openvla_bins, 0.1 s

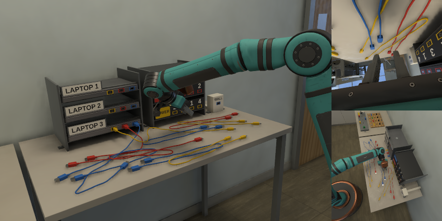R 96 6 1239, 62 47 62, -61 -21 77, 28. Camera 471, -5 -95 -30

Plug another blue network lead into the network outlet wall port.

133 133 132 129 135 132 65
